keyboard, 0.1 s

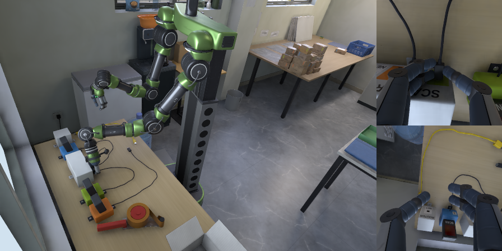R -459 884 1277, 0 100 0, 83 0 -56, 31, tips 0 -24 145, 12 23 146, -12 23 146. L -383 1054 892, -3 100 6, 60 7 -80, 10, tips 0 14 144, 12 -14 146, -12 -13 146. Base. Camera 1906, 8 60 79, 99 -13 0

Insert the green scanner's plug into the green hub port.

L> a1 s2 x10
